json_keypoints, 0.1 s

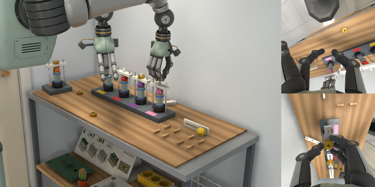R 607 14 1024, -3 2 -100, -98 -21 3, 25, tips 0 -20 145, 23 11 145, 0 22 147, -23 12 145. L 376 49 1061, -1 -3 -100, 29 96 -3, 18, tips 0 19 145, 23 -102 129, 0 -17 147, -23 -102 129. Base. Camera -301 -1345 1578, 48 80 -36, 86 -51 1
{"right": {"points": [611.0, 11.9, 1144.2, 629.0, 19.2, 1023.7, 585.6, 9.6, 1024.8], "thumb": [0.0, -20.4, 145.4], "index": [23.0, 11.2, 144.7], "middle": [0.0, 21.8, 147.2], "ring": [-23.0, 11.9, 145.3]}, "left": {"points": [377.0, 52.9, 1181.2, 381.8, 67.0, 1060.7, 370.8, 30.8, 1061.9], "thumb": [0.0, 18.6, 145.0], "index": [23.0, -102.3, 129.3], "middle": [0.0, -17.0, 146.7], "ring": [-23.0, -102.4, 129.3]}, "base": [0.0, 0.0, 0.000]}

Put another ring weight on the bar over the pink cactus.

{"right": {"points": [610.6, 12.5, 1138.1, 621.4, 18.2, 1017.8, 592.4, 11.8, 1018.5], "thumb": [0.0, -13.5, 142.9], "index": [23.0, 11.7, 145.7], "middle": [0.0, 10.3, 143.7], "ring": [-23.0, 11.5, 145.3]}, "left": {"points": [377.0, 53.0, 1181.2, 381.7, 67.2, 1060.6, 370.7, 30.7, 1062.0], "thumb": [0.0, 18.7, 145.0], "middle": [0.0, -17.6, 146.7], "ring": [-23.0, -102.4, 129.4]}}
